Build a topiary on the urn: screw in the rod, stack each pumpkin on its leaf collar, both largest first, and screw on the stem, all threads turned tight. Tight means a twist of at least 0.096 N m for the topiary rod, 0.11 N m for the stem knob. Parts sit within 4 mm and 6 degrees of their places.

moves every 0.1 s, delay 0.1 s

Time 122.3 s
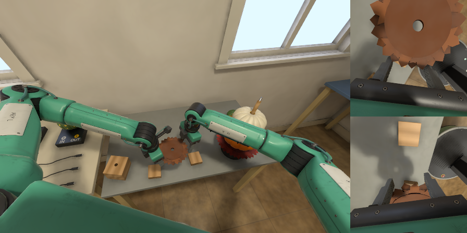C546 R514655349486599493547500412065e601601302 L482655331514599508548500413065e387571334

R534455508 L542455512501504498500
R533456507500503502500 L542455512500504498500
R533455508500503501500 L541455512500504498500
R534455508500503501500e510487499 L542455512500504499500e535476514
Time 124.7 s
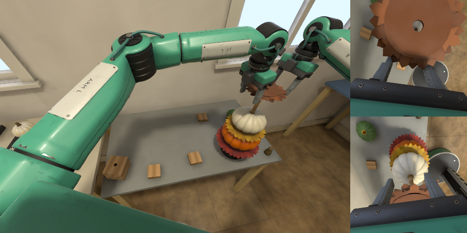C546 R607590375485599494534499406065e633557289 L573591363515599506535501406065e473541343

R493504498 L502504498
R492510498 L501510497
R491515498 L501515497
R491517498 L501517498
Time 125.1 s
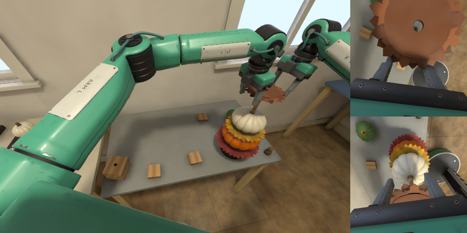C546 R606593375485599494534500406065e634558288 L573593363515599506535501406065e472542343

R492517499 L501517498
R493515499 L501515498
R494515499 L501515498
R494514499 L501515497
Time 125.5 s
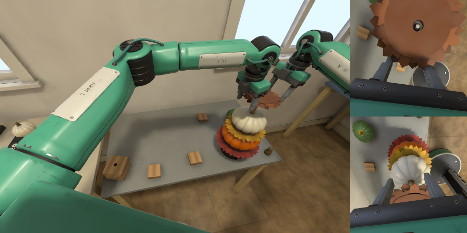C546 R606600375485599494534499406065e634561288 L572600362515599506535501406065e472546344

R494511499 L501512498
R494509499 L501509498
hold
hold
